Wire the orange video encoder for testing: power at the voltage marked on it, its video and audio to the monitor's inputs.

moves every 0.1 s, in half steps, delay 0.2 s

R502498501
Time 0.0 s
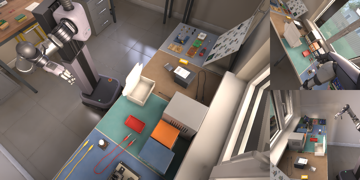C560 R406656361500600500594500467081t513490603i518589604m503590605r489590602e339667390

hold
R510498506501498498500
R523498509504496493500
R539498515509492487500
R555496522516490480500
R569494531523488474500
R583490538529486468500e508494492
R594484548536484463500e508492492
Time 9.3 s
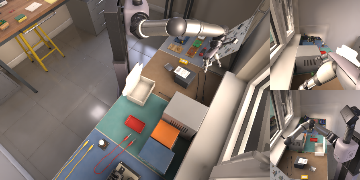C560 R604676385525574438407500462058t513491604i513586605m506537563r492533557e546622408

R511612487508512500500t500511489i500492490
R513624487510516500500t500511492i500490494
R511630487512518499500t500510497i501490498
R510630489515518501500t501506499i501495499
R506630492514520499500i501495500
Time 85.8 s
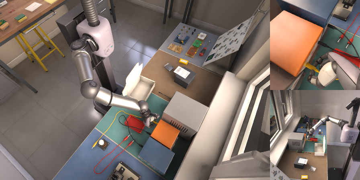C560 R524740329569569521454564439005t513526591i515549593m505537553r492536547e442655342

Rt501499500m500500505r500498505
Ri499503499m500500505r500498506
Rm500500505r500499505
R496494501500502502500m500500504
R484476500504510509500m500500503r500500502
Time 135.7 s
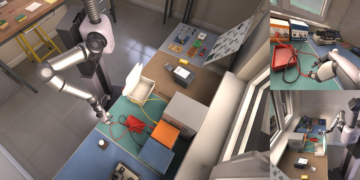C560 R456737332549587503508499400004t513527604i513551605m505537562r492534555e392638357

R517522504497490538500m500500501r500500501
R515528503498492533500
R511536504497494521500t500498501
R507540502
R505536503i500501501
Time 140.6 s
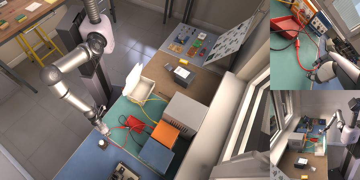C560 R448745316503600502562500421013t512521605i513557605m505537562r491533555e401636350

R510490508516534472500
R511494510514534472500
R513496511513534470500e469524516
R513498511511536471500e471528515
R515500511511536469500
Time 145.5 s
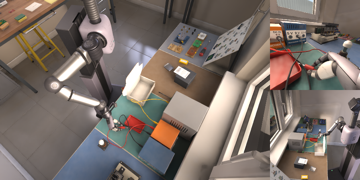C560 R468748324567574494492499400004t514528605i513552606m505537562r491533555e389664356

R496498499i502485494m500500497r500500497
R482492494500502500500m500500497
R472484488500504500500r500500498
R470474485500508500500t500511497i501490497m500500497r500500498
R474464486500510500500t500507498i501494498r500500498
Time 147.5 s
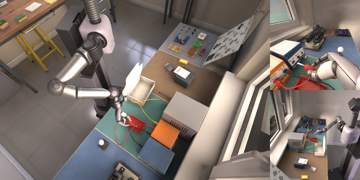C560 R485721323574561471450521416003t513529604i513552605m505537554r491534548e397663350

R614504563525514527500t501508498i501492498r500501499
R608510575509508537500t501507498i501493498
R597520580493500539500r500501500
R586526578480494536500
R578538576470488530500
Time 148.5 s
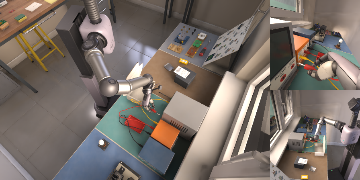C560 R522731348550579464437504423003t514529604i513552605m505537554r491536548e467655346

R512520516495496495500
hold
hold
hold
hold
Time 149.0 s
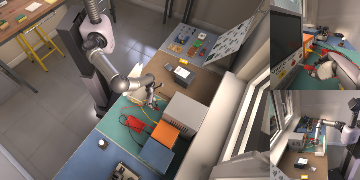C560 R527737353554574460440500420003t514529604i513552605m505537554r491536548e476660352

hold
hold
hold
R499496502
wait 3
R506498501500498500500
R512500497
R516500496
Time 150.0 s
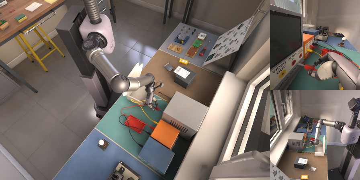C560 R527737353554574460441500420003t514529604i513552605m505537554r491536548e476659352

R515498494
R513498493
R513498493
R511498493
R511498493
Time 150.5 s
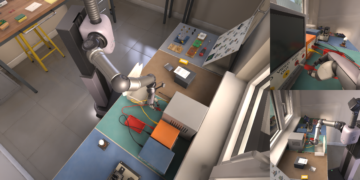C560 R530737352554574461441500419003t514529604i513552605m505537554r491536548e477659352

hold
hold
hold
hold
R504498499499504502500t502509497i501491497
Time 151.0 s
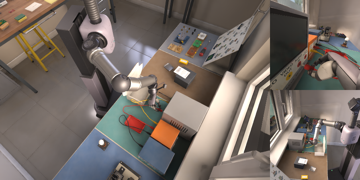C560 R532737351554574461441500419003t514529604i513552605m505537554r491536548e477659353

R510498498495512503500t502513496i502487496
R514498497493522504500t502514495i502486495m500501499r500500499e523518519
R518498496491528504500e531522527
R518500496491526504500t503516494i503484494
R517498494491522504500t504519493i503481493
R515500494493514504500t505522491i504478491
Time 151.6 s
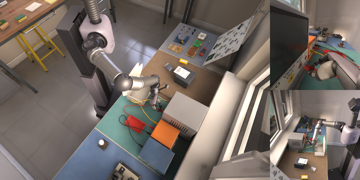C560 R533737350549574454434496425003t513530604i513552605m505538553r491536548e481661355

R515498492493508504500t506524489i505476489
R513498493495502503500t508527487i506473486
Rt508529485i506470484
hold
Rt509528485
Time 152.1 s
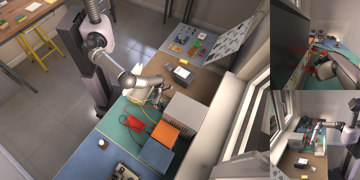C560 R535737349542573445427491432001t510531604i513552605m505538553r491536547e485664360

hold
hold
R508500492510500491500t510529484i507468482
R509500487523500482500t510530484
R511498485533500476500
R511498485537500473500
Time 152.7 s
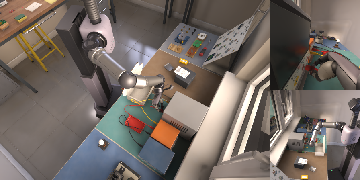C560 R536737349542573446427491432001t511531603i513552605m505538553r491536547e485664360

R513498485537500473500
R513498485535500475500
R510498489526500481500
R508498492
Rt511530483
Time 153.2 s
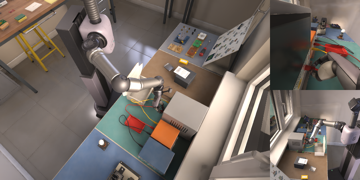C560 R537737347554576464428519433001t511531604i513552605m505538553r491536547e476660352

hold
hold
R511500493487498507500
R513500495479498513500
R513500495477498514500
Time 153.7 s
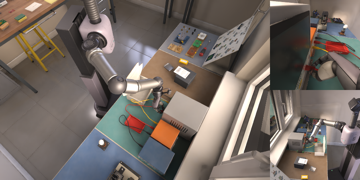C560 R537737347557576469429526435001t511531603i513552605m505538553r491536547e474660350

Rt512530483
Ri507469483
hold
hold
R505500495497490497500t512527486i507471485r500501499
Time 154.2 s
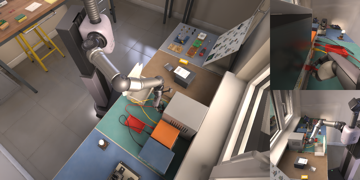C560 R537737347552576461428514432001t512532603i513552605m505538553r491536547e478661353

R499500496497480497500t511523489i505474488
R494500499497472495500t511520491i505477490
R490500502497470495500t510518492i504479491
R490498502497478497500t509517493i504481493
Rt506516493i503483493
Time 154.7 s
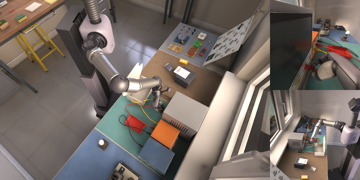C560 R537737348557575466436515425002t515531604i513552605m505538553r491537546e476660352

Rt504516494
Rt502515494
Ri502485494
hold
Rt502508498i501492498
Rt501500500i500499500
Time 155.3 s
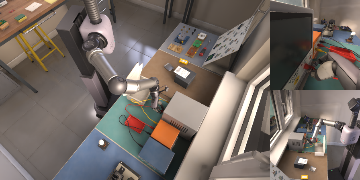C560 R536737348560574470442514420003t517529604i513552605m505538553r491537546e473659350

Rt500499500i500501500
Rt500498500i500502500
Rt500497500i500503500
Rt501497500i500504500
Rt500496500i500502500m500500502r500499502
Rt498497500m500499505r500499504
Rt497498500m500500505r500499505
Rt497499500m500500503r500499505
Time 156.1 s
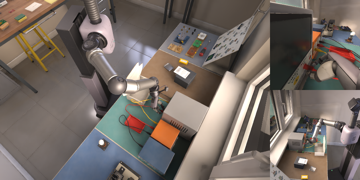C560 R536737348560574470442514420010t517524605i513556605m505538554r491536547e473659350

R495488505m500500502r500499504
R485470508m500500502r500499504
R474446512t499500500
R461426519m500500502
R453414528t499492500i499508500e446472472
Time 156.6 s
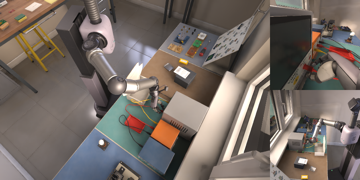C560 R535736348560574470442514420012t514522605i513556605m506537559r492534554e472658349

R448408533t500487500i500513500m500500502e444472474
R451414534
R456426533m500499501
R467446526
R481468515
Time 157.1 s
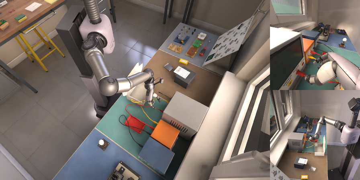C560 R526718354560574470442515420029t513511605i513568606m506537562r492534556e462652344

hold
hold
hold
hold
hold
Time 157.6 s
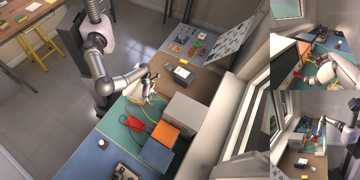C560 R522713356560574470442515420031t513509605i513569605m506536562r492534556e460650343

hold
hold
hold
hold
hold
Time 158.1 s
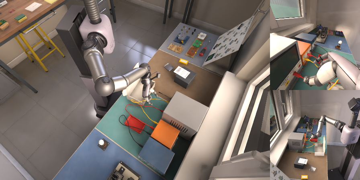C560 R522713356560574470442515420031t513509605i513569605m506536562r492534556e460650343

hold
hold
hold
hold
hold
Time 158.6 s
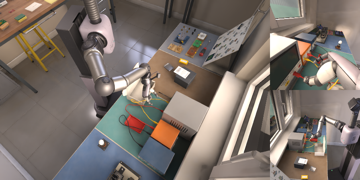C560 R522713356560574470442515420031t513509605i513569605m506536562r492534556e460650343

done
